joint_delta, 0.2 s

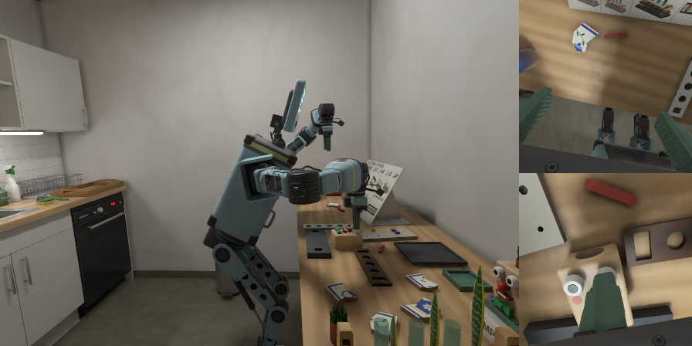R joints 126 68 -95 123 94 -91 51, 416 -318 88, 0 -1 -100, 7 -100 1, 0. L joints 150 44 -76 108 126 -115 75, 378 210 354, 0 0 -100, 0 -100 0, 110. Torso joints 392. Base. Camera 187 -1363 451, -12 98 -14, 99 11 -5

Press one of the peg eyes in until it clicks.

R490500496499489509499501 L499499499498499500499500 B500500500
